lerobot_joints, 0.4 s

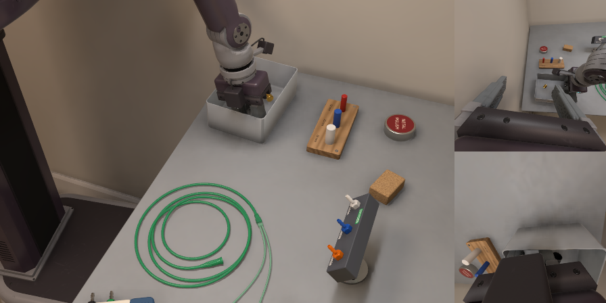R joints -26 81 8 70 -30 13 158, 504 -4 28, 19 -4 -98, -95 23 -19, 30. L joints -2 10 55 123 0 -60 163, 418 179 275, 78 -2 -63, -21 -95 -22, 94. Torso joints 874. Camera 693 -868 843, -19 68 -71, 97 23 -4
{"right_j1.pos": -25.6, "right_j2.pos": 81.3, "right_j3.pos": 7.7, "right_j4.pos": 70.4, "right_j5.pos": -30.1, "right_j6.pos": 13.3, "right_j7.pos": 158.0, "right_grip.pos": 32, "left_j1.pos": -1.8, "left_j2.pos": 10.4, "left_j3.pos": 54.7, "left_j4.pos": 123.2, "left_j5.pos": 0.1, "left_j6.pos": -59.6, "left_j7.pos": 163.3, "left_grip.pos": 100, "t1.pos": 874.4}

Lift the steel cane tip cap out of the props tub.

{"right_j1.pos": -25.7, "right_j2.pos": 82.7, "right_j3.pos": 7.8, "right_j4.pos": 68.9, "right_j5.pos": -30.4, "right_j6.pos": 13.2, "right_j7.pos": 158.3, "right_grip.pos": 32, "left_j1.pos": -1.8, "left_j2.pos": 10.4, "left_j3.pos": 54.7, "left_j4.pos": 123.2, "left_j5.pos": 0.0, "left_j6.pos": -59.6, "left_j7.pos": 163.3, "left_grip.pos": 100, "t1.pos": 874.4}
